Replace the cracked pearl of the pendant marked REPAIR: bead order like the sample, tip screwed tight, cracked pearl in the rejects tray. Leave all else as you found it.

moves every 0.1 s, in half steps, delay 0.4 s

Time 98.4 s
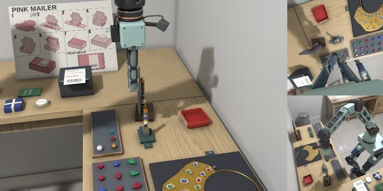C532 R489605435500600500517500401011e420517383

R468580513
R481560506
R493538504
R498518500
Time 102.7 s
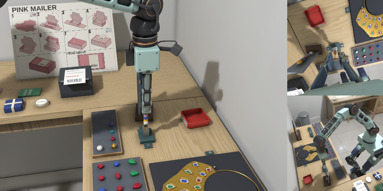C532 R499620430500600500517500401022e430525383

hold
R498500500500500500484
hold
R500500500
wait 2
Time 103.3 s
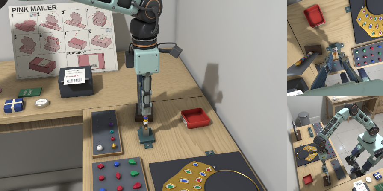C532 R499621430500600500517500401022e430525383

hold
R500492500
R500476500
R500454500
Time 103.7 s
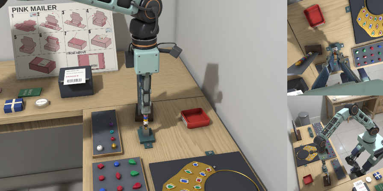C532 R499621430500600500517500401011e430525383

R502436500
R493434506
R477444517
R459470531
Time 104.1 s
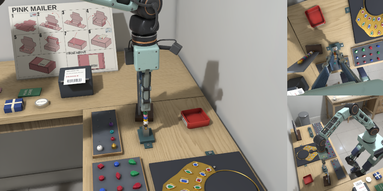C532 R499617430500600500517500401011e429525383

R445502540
R437532543
R436556546e487492509
R437574543
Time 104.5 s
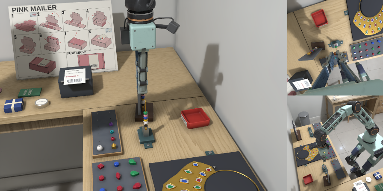C532 R496604433500600500517500401011e425521384

R441582541
R448580537
R457580529
R471570518
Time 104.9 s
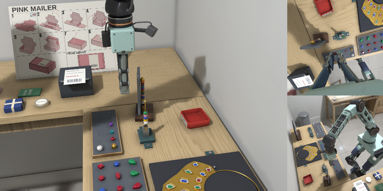C532 R482613443500600500517500401011e420517386

R486550509
R495530503
hold
R500502500
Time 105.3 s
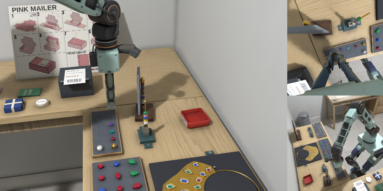C532 R472631450500600500517500401011e421519391

hold
hold
hold
hold
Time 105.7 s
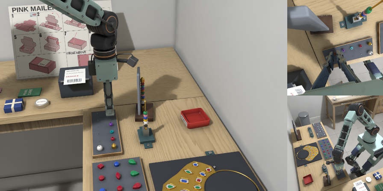C532 R470637451500600500517500401011e423521393

R502498500
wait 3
R498514500
R498526500
R500528500
R500522500
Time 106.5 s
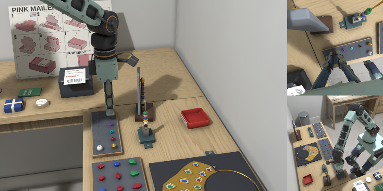C532 R471636451500600500517500401011e423521393

hold
R500504500
hold
hold
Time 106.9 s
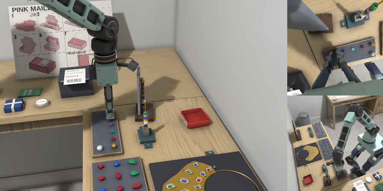C532 R470641451500600500517500401011e425523394

R500502500500500500511
hold
hold
hold
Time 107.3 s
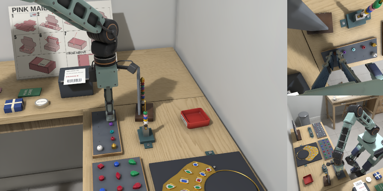C532 R470642451500600500517500401011e425523394

R500494500
R500480500
R505460497e491488486
R513438491e485484478
